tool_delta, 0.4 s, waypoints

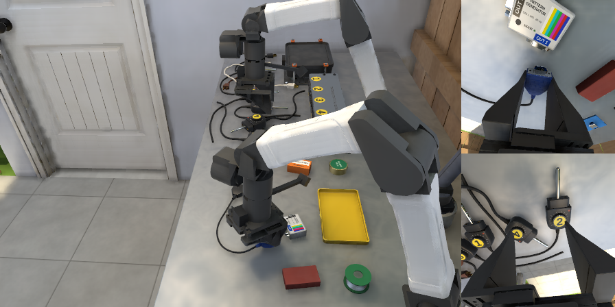R 83 565 988, -1 100 -3, -19 -3 -98, 75. L 53 655 562, -5 100 -6, 48 -3 -88, 33. Camera 683, -4 60 80, 100 6 0

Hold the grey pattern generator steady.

R500500500 L505500505500500500490
